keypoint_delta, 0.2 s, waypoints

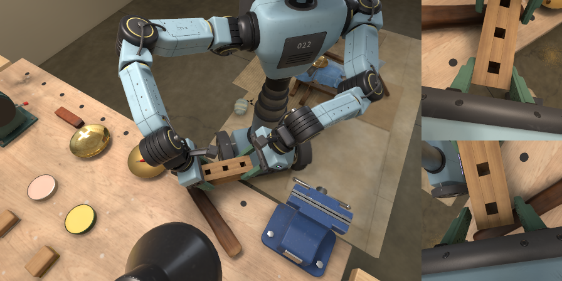R -40 632 288, 41 91 10, 22 0 -98, 70. L 64 633 310, -64 75 -14, -22 0 98, 50. Camera 714, -4 84 54, 100 4 0

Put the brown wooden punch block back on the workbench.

R501499501507501459489499537 L501498499502500492497500511
